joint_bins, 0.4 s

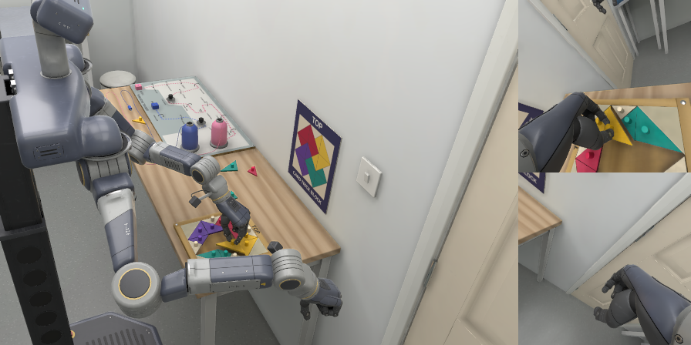R joints 87 69 -79 71 80 -58 -23, 476 -559 143, 0 0 -100, 100 0 0, 18, tips 15 24 125, 15 70 126, 7 43 74, -10 40 66, -22 39 60. L joints -7 38 -58 76 25 -61 11, 440 -165 48, -1 -1 -100, -60 80 0, 1, tips 16 -34 125, 17 -57 125, 7 -44 67, -10 -42 59, -21 -40 53. Torso joints 660. Base. Camera -54 -1153 1094, 40 71 -58, 89 -44 8

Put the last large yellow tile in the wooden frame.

128 128 128 128 128 128 128 47 128 128 128 128 128 128 128 128 128 128 128 128 128 128 128 121 129 129 115 128 137 128 0 128 128 128 128 128 128 128 128 128 128 128 128 128 128 128 128 128 128 128
